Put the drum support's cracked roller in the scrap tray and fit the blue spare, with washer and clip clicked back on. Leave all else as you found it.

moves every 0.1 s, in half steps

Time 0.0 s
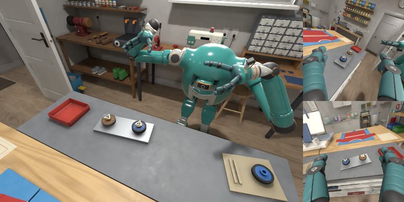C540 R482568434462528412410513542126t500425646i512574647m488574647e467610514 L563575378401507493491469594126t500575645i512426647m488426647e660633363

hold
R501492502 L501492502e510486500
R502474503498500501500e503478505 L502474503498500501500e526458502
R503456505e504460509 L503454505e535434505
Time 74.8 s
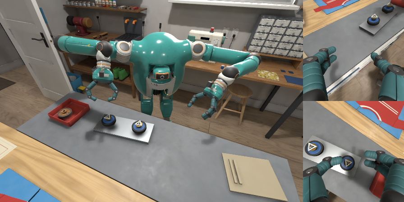C540 R444606375493579439404478483047t500467630i512531631m488531631e384567448 L557622377434562457454512588085t500552646i512450647m488449647e652592452

hold
hold
hold
hold
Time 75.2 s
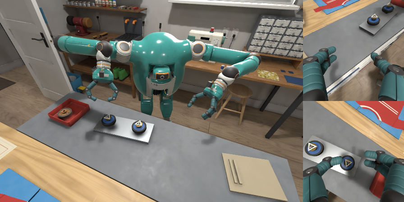C540 R444606375493579439404478483047t500467630i512531631m488531631e384567448 L557622377434562457454512588085t500552646i512450647m488449647e652592452

done
